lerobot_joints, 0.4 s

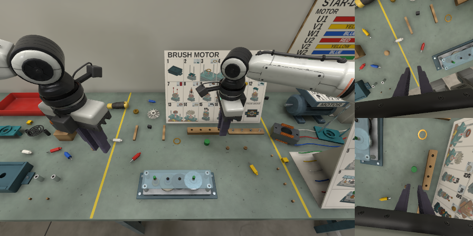R joints 88 32 -95 92 86 -88 -30, 492 -164 86, 0 -8 -100, 100 0 0, 22. L joints 120 51 -120 122 103 -76 49, 380 219 151, 0 0 -100, -25 -97 0, 22. Torso joints 382. Base. Head 0 48. Camera 149 0 529, 67 0 -74, 0 -100 0
{"right_j1.pos": 88.2, "right_j2.pos": 32.2, "right_j3.pos": -95.2, "right_j4.pos": 91.6, "right_j5.pos": 85.8, "right_j6.pos": -88.0, "right_j7.pos": -30.2, "right_grip.pos": 17, "left_j1.pos": 119.7, "left_j2.pos": 51.3, "left_j3.pos": -120.2, "left_j4.pos": 121.7, "left_j5.pos": 102.7, "left_j6.pos": -75.6, "left_j7.pos": 49.2, "left_grip.pos": 17, "t1.pos": 382.1, "forward.pos": 0.0, "left.pos": 0.0, "turn_left.pos": 0.0, "pan.pos": 0.0, "tilt.pos": 48.1}

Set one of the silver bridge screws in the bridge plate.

{"right_j1.pos": 85.3, "right_j2.pos": 43.4, "right_j3.pos": -93.7, "right_j4.pos": 81.7, "right_j5.pos": 86.5, "right_j6.pos": -83.3, "right_j7.pos": -51.2, "right_grip.pos": 17, "left_j1.pos": 119.2, "left_j2.pos": 51.1, "left_j3.pos": -120.5, "left_j4.pos": 121.7, "left_j5.pos": 102.2, "left_j6.pos": -75.2, "left_j7.pos": 49.4, "left_grip.pos": 17, "t1.pos": 386.4, "forward.pos": 0.0, "left.pos": 0.0, "turn_left.pos": 0.0, "pan.pos": -0.1, "tilt.pos": 48.0}
